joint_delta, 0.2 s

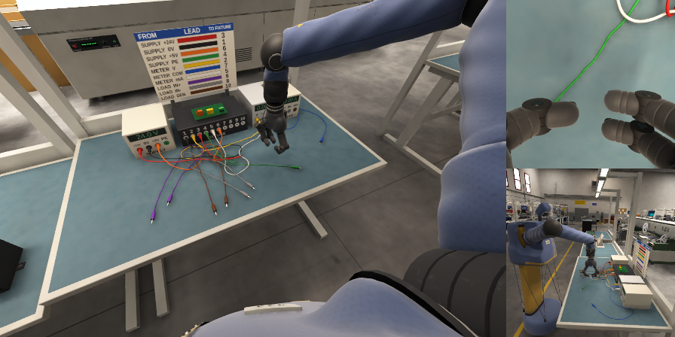R joints 115 42 -121 116 -73 8 144, 695 -261 98, 2 -6 -100, 96 28 0, 22, tips 0 -23 159, 15 22 160, -15 22 160. Torso joints 675. Base. Head -15 48. Camera 133 -26 639, 64 -17 -75, -26 -97 0

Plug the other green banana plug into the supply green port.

R499552499529476494621501t500500500i500500500m500500500 B500500500
